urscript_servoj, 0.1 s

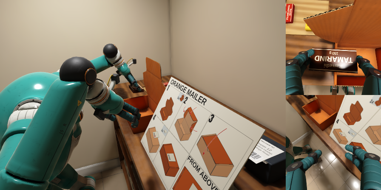R joints 23 84 54 126 122 -95 84, 357 -296 1055, 33 52 -79, 84 -54 -1, 60, tips 0 -39 146, 12 38 146, -12 38 146. L joints 106 71 -43 135 -96 109 0, 455 180 995, 48 6 -87, 12 -99 -1, 110, tips 0 66 145, 12 -56 147, -12 -65 146. Torso joints 368. Base. Camera 356 -812 1333, 12 92 -37, 98 -17 -8
servoj([0.4071, 1.4674, 0.9394, 2.2055, 2.1244, -1.6524, 1.4696]) # right
rq_move(135) # right
set_thumb([0.000, -0.039, 0.146]) # right
set_index([0.012, 0.038, 0.146]) # right
set_middle([-0.012, 0.038, 0.146]) # right
servoj([1.8549, 1.2359, -0.7463, 2.3494, -1.6815, 1.9026, 0.0069]) # left
rq_move(33) # left
set_thumb([0.000, 0.066, 0.145]) # left
set_index([0.012, -0.056, 0.147]) # left
set_middle([-0.012, -0.065, 0.146]) # left
set_torso([0.368])
set_base([0.000, 0.000, 0.0000])

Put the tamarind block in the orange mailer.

servoj([0.4005, 1.4643, 0.9424, 2.2072, 2.1239, -1.6497, 1.4670]) # right
rq_move(134) # right
set_thumb([0.000, -0.038, 0.146]) # right
servoj([2.0464, 1.1008, -0.9705, 2.2722, -1.6825, 1.8624, 0.1223]) # left
rq_move(63) # left
set_thumb([0.000, 0.048, 0.147]) # left
set_index([0.012, -0.045, 0.148]) # left
set_middle([-0.012, -0.047, 0.149]) # left
set_torso([0.369])
